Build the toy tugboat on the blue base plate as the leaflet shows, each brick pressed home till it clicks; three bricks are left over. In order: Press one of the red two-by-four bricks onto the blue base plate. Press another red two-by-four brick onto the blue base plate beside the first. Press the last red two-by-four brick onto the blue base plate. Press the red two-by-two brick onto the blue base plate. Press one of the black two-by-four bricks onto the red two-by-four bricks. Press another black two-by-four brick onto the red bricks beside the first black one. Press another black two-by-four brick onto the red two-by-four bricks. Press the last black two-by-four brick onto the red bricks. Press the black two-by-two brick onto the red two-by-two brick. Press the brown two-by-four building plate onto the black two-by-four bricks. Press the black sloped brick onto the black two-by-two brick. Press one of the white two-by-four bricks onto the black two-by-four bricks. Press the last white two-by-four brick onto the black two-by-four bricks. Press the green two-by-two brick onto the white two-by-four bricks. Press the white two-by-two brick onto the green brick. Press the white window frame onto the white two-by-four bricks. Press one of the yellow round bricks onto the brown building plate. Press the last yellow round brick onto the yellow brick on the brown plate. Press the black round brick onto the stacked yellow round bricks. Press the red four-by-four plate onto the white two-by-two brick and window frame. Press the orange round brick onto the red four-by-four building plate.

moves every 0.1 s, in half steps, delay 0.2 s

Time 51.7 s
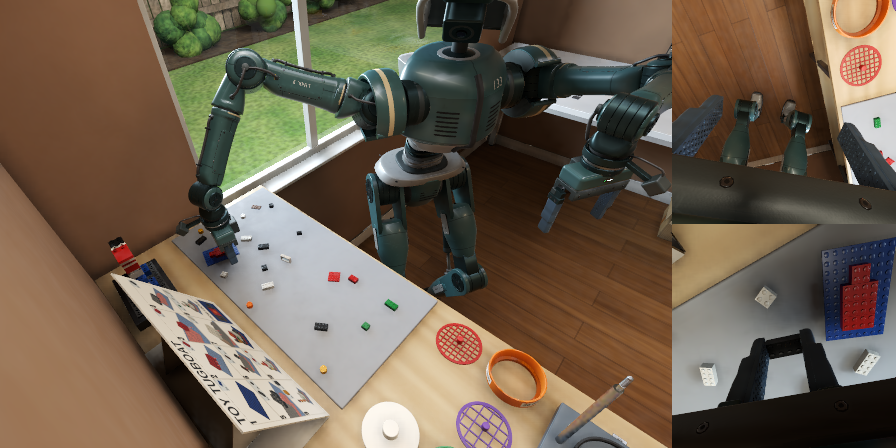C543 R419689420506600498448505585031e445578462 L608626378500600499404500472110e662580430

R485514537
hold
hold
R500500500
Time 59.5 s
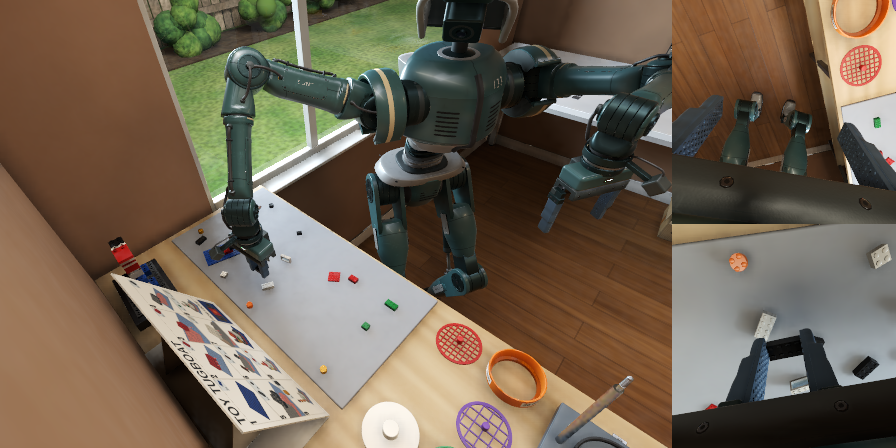C543 R439686405500600505423497564031e448574448 L608626378500600499404500472110e662580430

R404508586504534501500
R407512583504534501500
R426518569504528501500
R445520552504520501500
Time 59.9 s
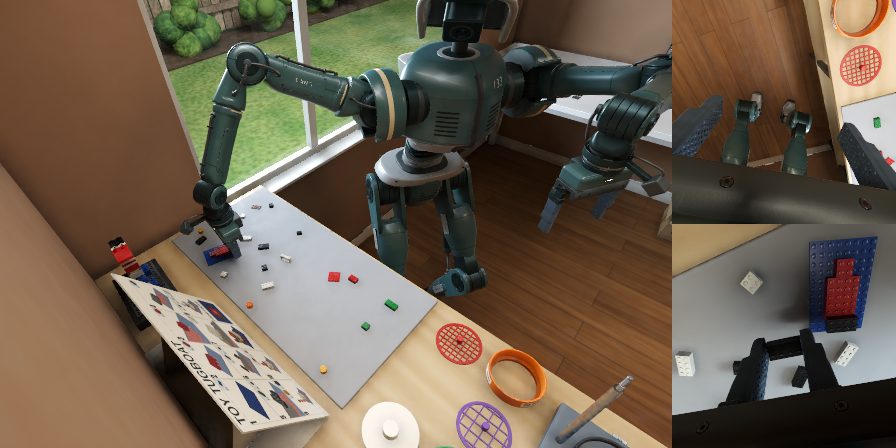C543 R419687424502600507442496581031e448574456 L608626378500600499404500472110e662580430

R471514528503510501500
R490506509
hold
hold
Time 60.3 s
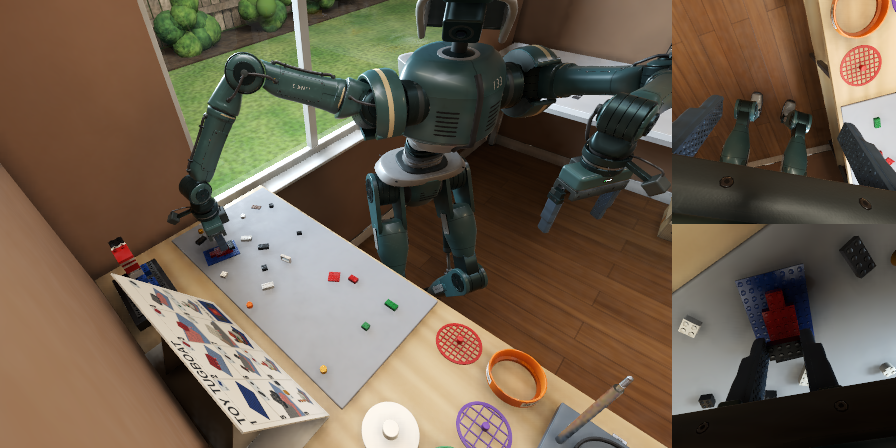C543 R409691433503600508452494588031e445579459 L608626378500600499404500472110e662580430

R499500498
hold
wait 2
R503512501501502497500
R503522501
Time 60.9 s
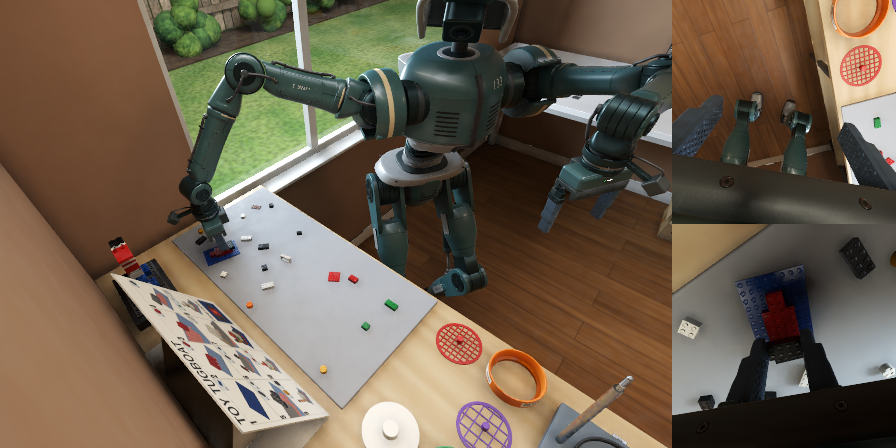C543 R409691433502600509452494588031e445579458 L608626378501600499404500472110e662580430

R500522500
R500512500
R503504503
R506502504
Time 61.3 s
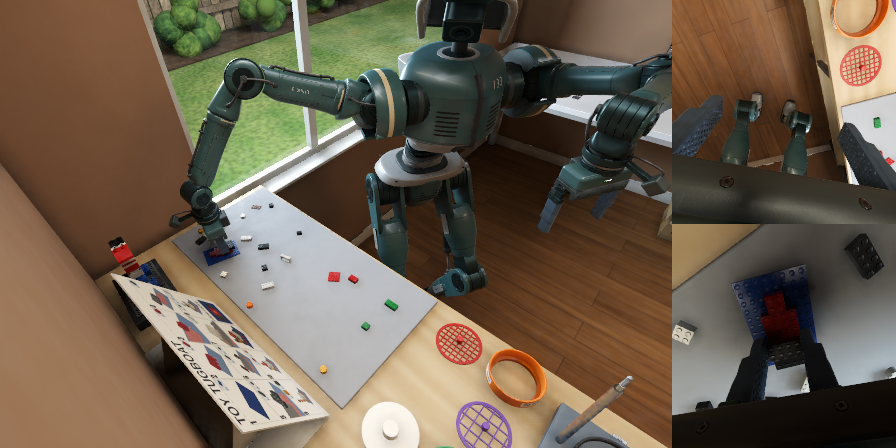C543 R409694433504600509453494588031e445581457 L608626378501600499404500472110e662580430

R504502505
R500502506
R500504506496500499500
R499504504490500501500
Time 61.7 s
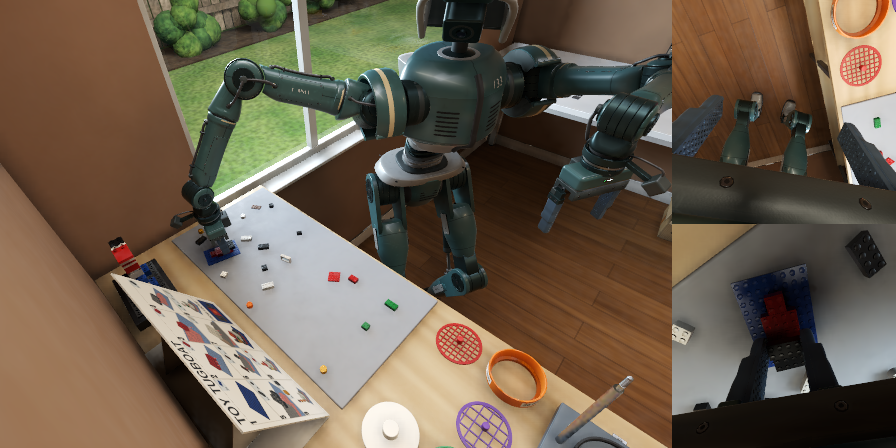C543 R410695433503600509453494588031e445581457 L608626378501600499404500472110e662580430

R500502500487500504500
R500502500489500504510
R501502497492500502506
R501502497498500501500
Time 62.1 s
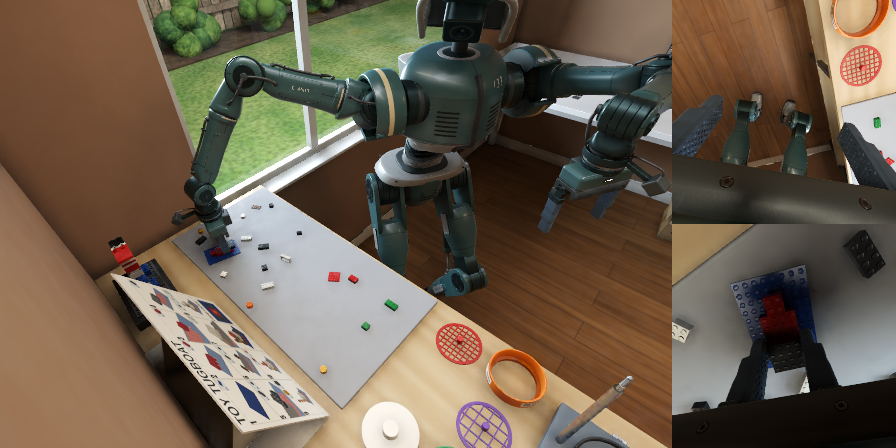C543 R410695434502600503453499588031e445580460 L608626378500600499404500472110e662580430

hold
R498498501
R498488501
R500476500499500503500
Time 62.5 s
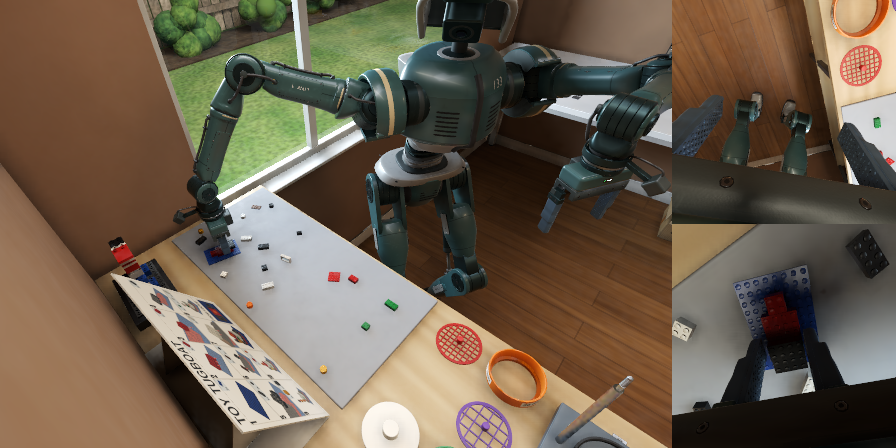C543 R410695434501600500453501588037e445580461 L608626378500600499404500472110e662580430

R500480500
R500490500
hold
hold
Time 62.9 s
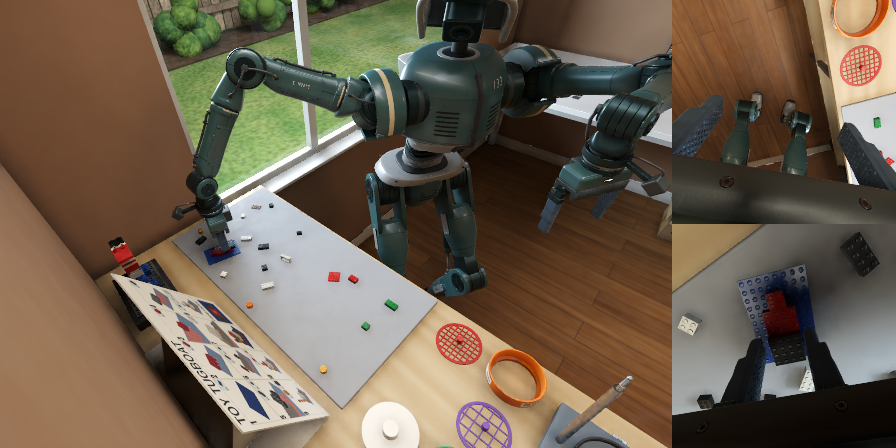C543 R410692434500600499453501588037e446577463 L608626378500600499404500472110e662580430

R500500500500500500479
hold
hold
hold
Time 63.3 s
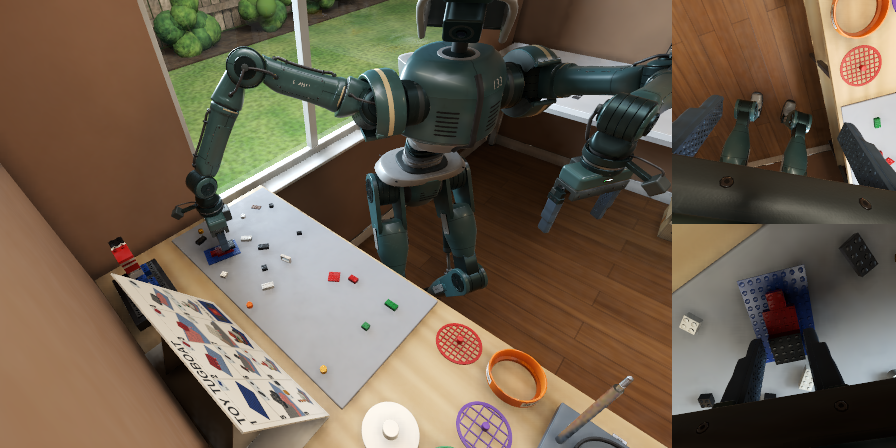C543 R410691434500600499453501588033e446577463 L608626378501600499404500472110e662580430

R500502500
R500510500
R502518499
R506528498499498498500
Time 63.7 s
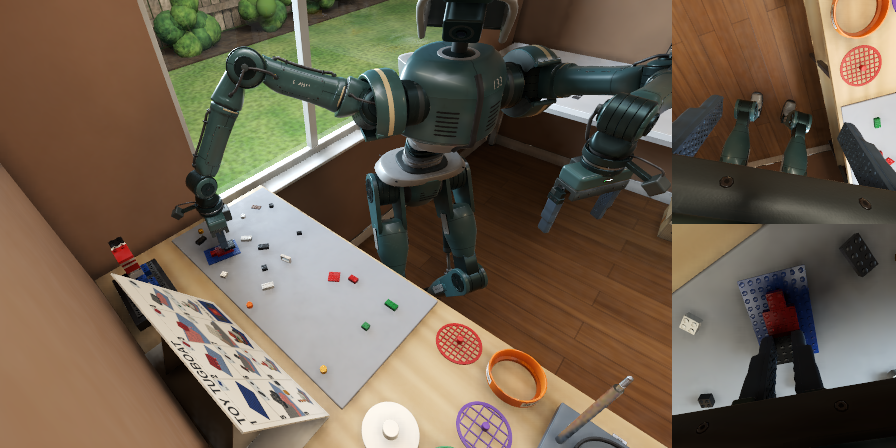C543 R410692434500600499453501588016e446578463 L608626378501600499404500472110e662580430

R508540499
R508542499
hold
hold
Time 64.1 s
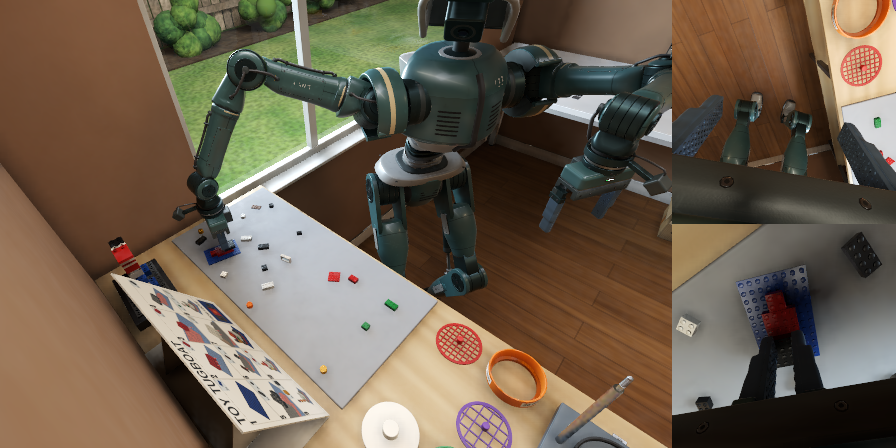C543 R410693434499600498453501588016e445579462 L609626378500600499404500472110e662580430

hold
R504520499501500497500
R502502499500500500500
R502494499500500500500
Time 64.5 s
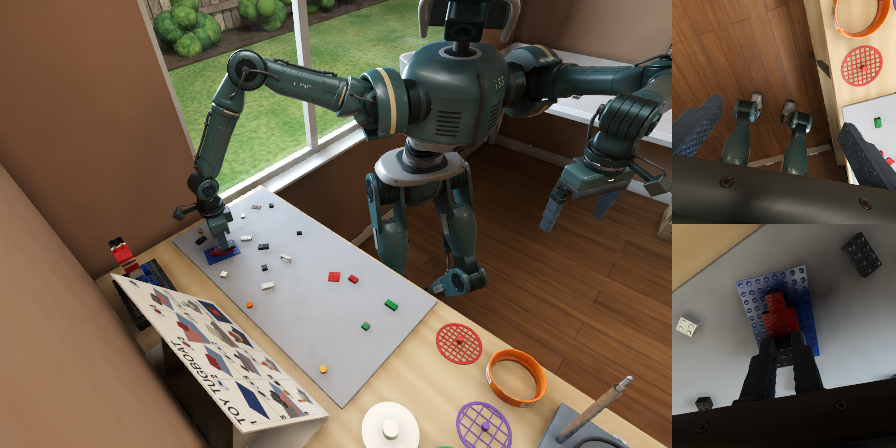C543 R410693434499600499453501588016e445579462 L609627378500600499404500472110e662580430

R499486503500502500500
R488480508500518500500
R473480513500536500526
R460484519500552500500e496510520
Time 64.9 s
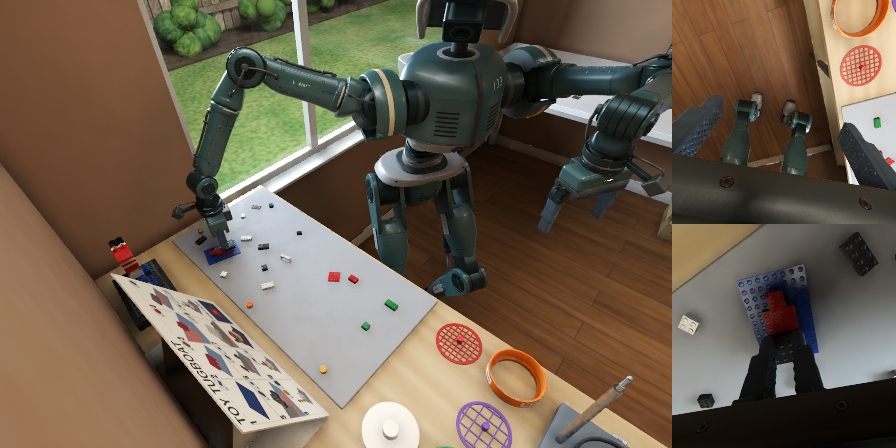C543 R409691434500600499454501589016e446577463 L608626378500600499404500472110e662580430

R449490525500562500500e492524528
R445498526500566500500e490532520
R446506526502566499500e488540514
R447514526502566499500e487546513
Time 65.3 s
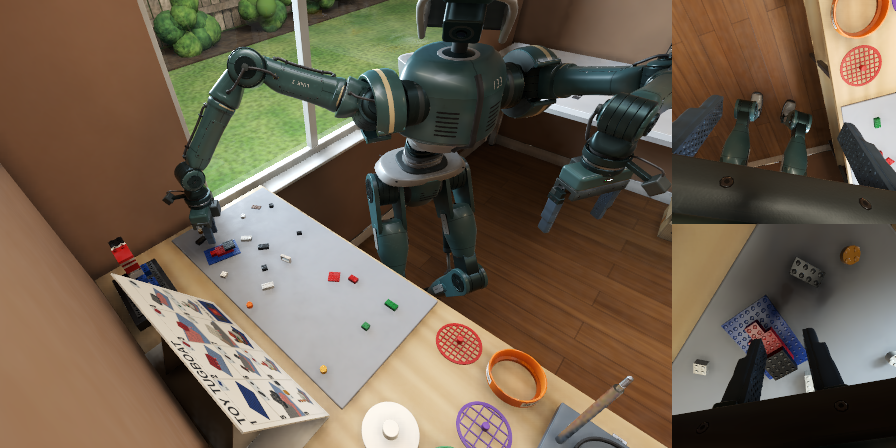C543 R400688439500600499493501600041e445579467 L608626378500600499404500472110e662580430

R449520525501564502500e487548506
R460522519501554502500e490544501
R473520513500540500500e493536498
R485512507500522500500e497520499
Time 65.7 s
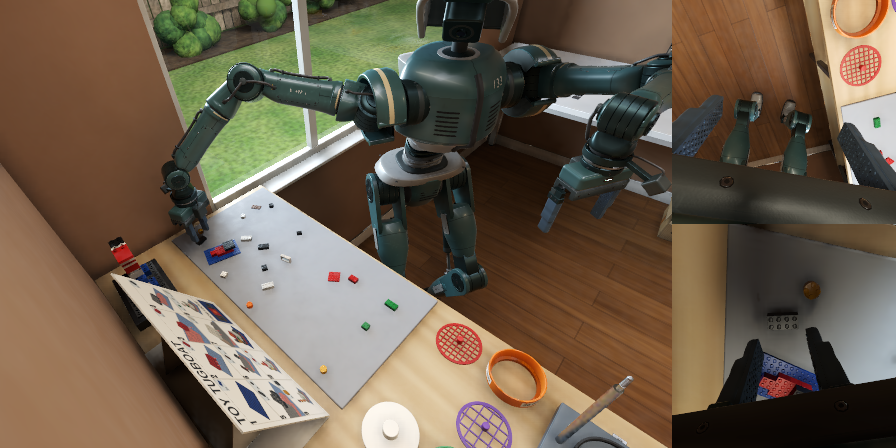C543 R389691444500600500539500592042e443588469 L608626378500600499404500472110e662580430

Re498508501
R498500501501500502500
hold
hold
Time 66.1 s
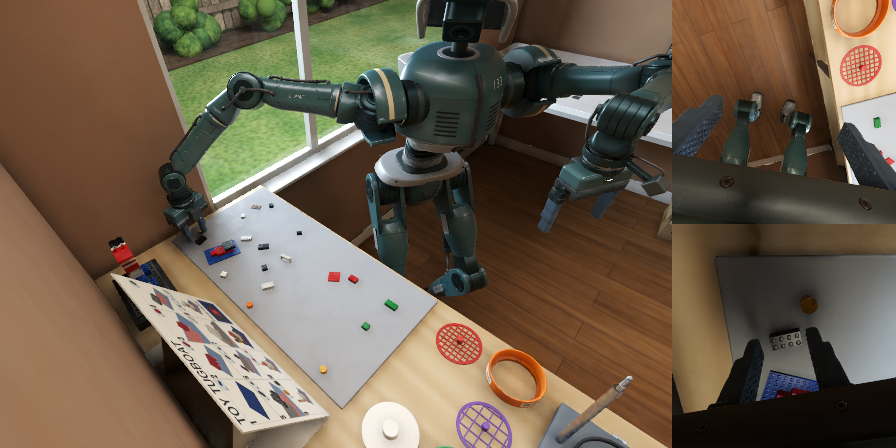C543 R387693445500600500552500585042e442593469 L608626378500600499404500472110e662580430

hold
R504514499e499510503
R506528500e496524506
R504526499e497522505
R500514500500500500460
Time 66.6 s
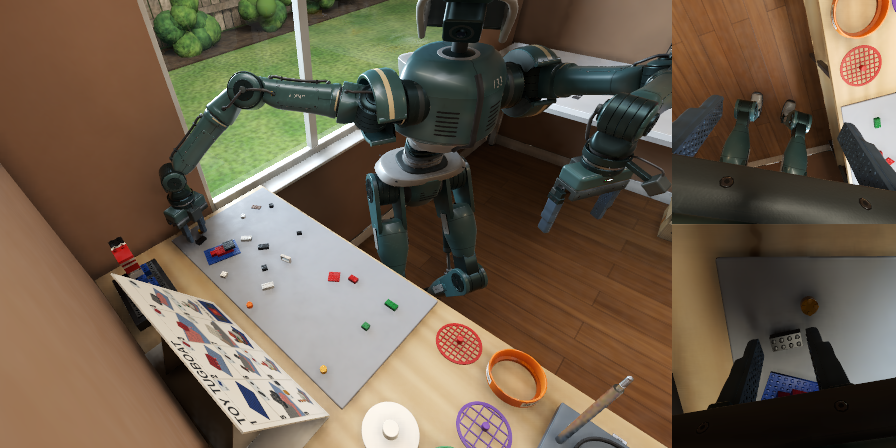C543 R387694446500600500552500585042e442594470 L608626378500600499404500472110e662580430

R500506500500500500460
R500502500500500500463
hold
R500498500
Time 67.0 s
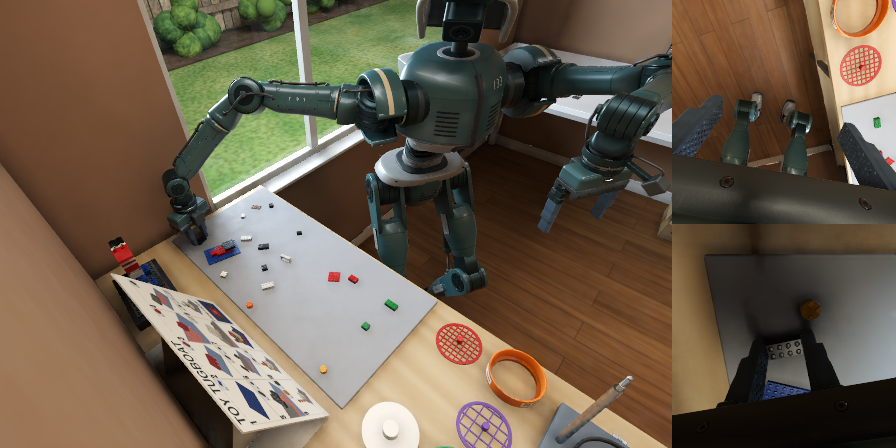C543 R387698445500600500552500586031e441597470 L608626378500600499404500472110e662580430

R500482500
R502464499500498500500
R510464492497482499500
R518472486497464499500
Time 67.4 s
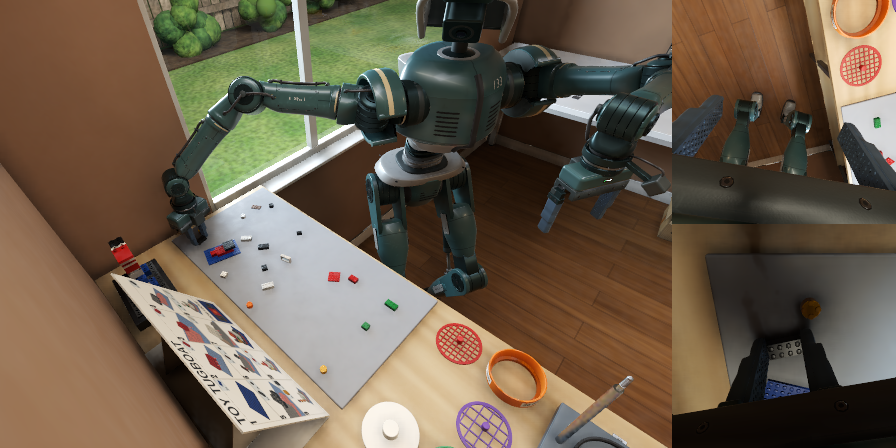C543 R387697445500600500552500586031e442596470 L608626378501600499404500472110e662580430

R529478478495448497500
R537480473494438496500
R543486469494434496500
R544492467494434496500
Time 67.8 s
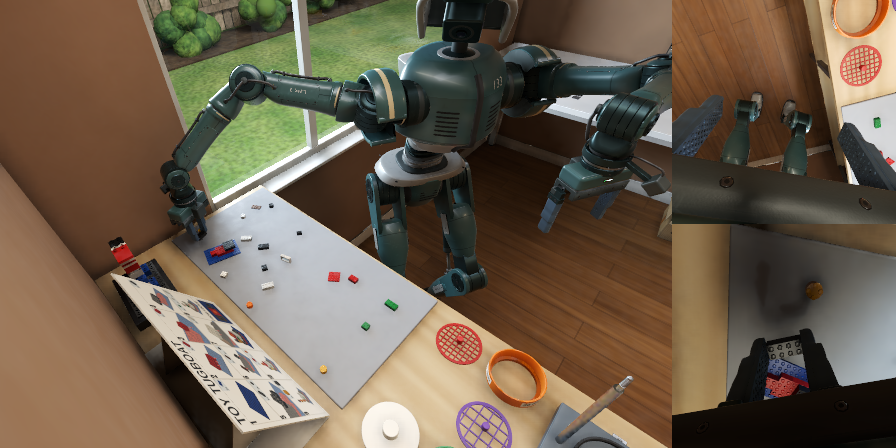C543 R391690443501600498530502595031e443591475 L608626378501600499404500472110e662580430

R544500469496434493500
R543508469496436493500
R534516476496446495500
R524516484499460496500
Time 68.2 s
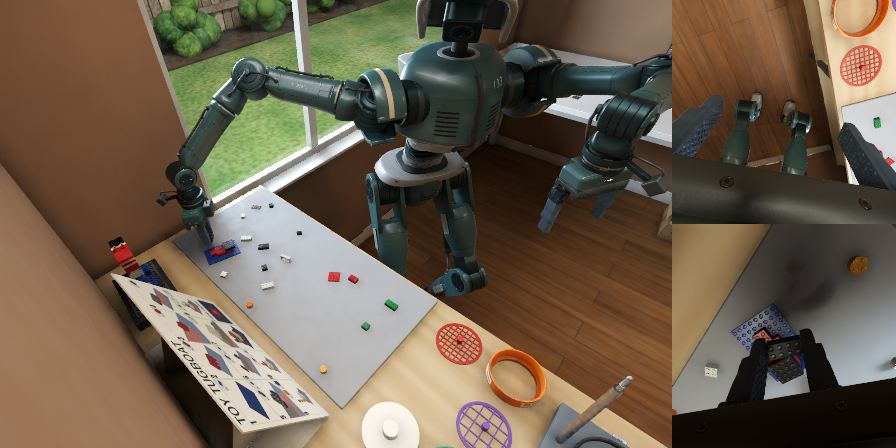C543 R400688436506600496482505598031e444590478 L608626378501600499404500472110e662580430

R512510492499478498500
hold
hold
hold
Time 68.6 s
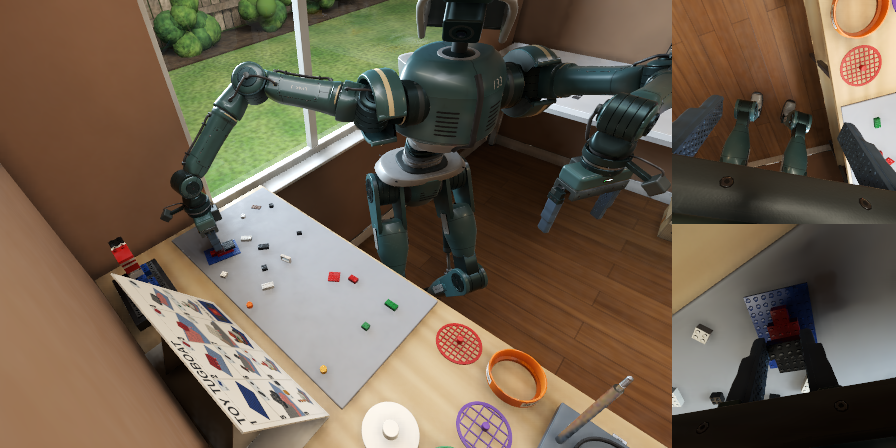C543 R406691432509599496453508588031e443592477 L608626378501600499404500472110e662580430

hold
R501512502
R501520504502500499500
R501518502
R500512500
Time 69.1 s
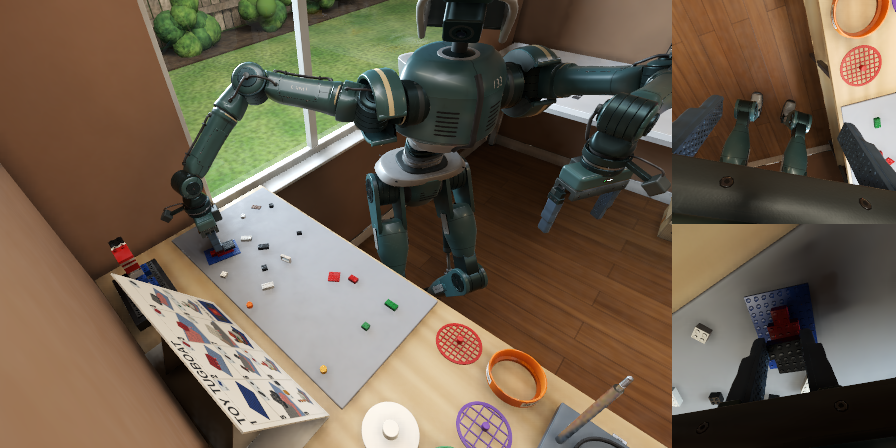C543 R406692432509599496453508588031e443592477 L608626378500600499404500472110e662580430

R504506501
R507502502
R506502500
R506502498
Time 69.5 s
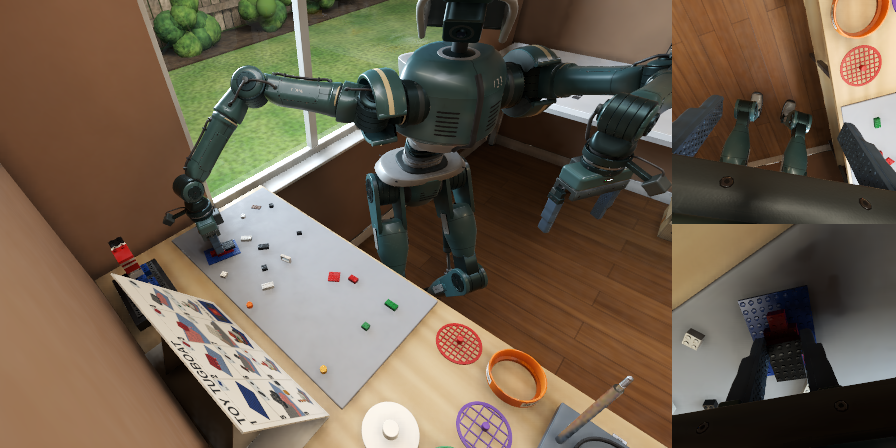C543 R406694433509600497453507588031e443594476 L608626378500600499404500472110e662580430

R505504496501500504500
R503504495503500509500
R503504497504500511500
R502504499502500512510
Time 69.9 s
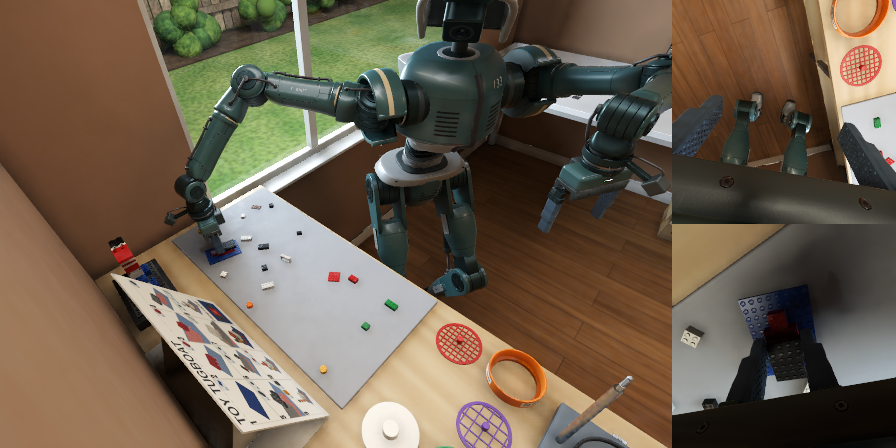C543 R406694433508600498453506588031e443593476 L608626378500600499404500472110e662580430

R501504502502500508506
R498502501501500502500
hold
R500498500
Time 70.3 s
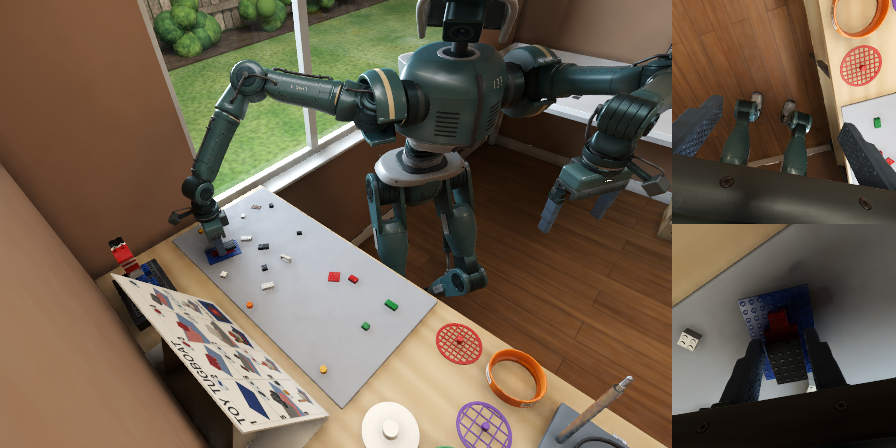C543 R407695433500600500453500588037e443590475 L608626378501600499404500472110e662580430

R500488500
R500478500
R500482500
R500492500
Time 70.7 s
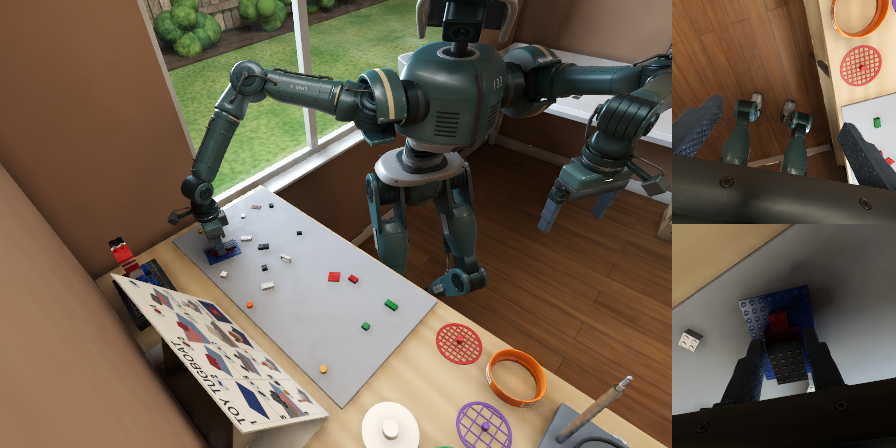C543 R407694432500600500453501588037e443590475 L608626378501600499404500472110e662580430

R500498500
hold
hold
R500500500498500501479
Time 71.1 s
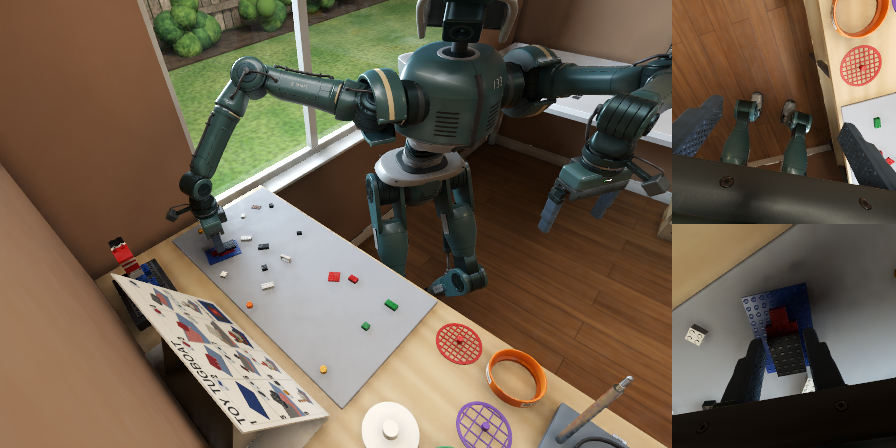C543 R407691432500600500453500588037e444588476 L608626378501600499404500472110e662580430

hold
R500500500500500500500
hold
R500502500
R500508500
